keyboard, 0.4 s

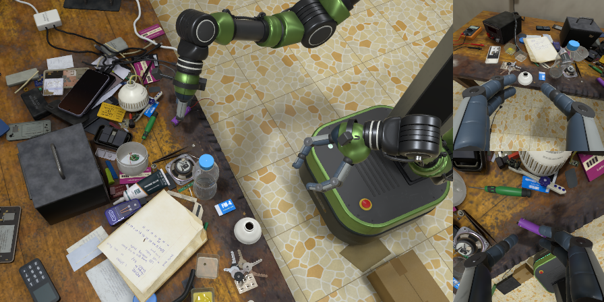R -50 1002 653, -12 99 -2, 11 3 99, 33, tips 0 -25 145, 12 25 146, -12 25 146. L 229 873 414, -72 57 -39, -48 0 88, 40, tips 0 29 146, 12 -28 147, -12 -28 147. Camera 1060, 6 88 47, 100 -7 0

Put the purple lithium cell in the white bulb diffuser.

R> a3 q15 j1 x1 thumb 0 0 1 index 0 1 1 middle 0 1 1
